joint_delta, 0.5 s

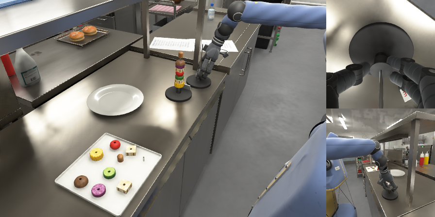R joints 129 62 -122 106 -66 19 1, 777 -403 928, 25 27 -93, -72 70 2, 30, tips 0 -29 176, 15 20 178, -15 27 178. Torso joints 480. Base. Camera 55 542 1552, 59 -55 -59, -68 -74 1

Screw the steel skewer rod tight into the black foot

R505496509546484408743481t500517495i500489496m500488496 B500500500
